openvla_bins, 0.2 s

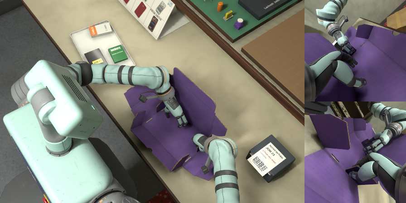R 177 170 1410, 12 40 91, -62 -68 38, 0, tips 13 33 104, 18 42 105, 6 43 104. L 83 73 1439, 3 54 84, -74 -56 39, 47, tips 13 -9 104, 18 -68 105, 3 -69 105. Base. Camera 1312, 0 -52 -85

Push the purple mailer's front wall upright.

128 128 128 128 128 128 0 128 128 128 128 128 128 128 128 128 125 130 125 129 129 126 122 128 124 128 128 131 128 128 129 128 128 128 128
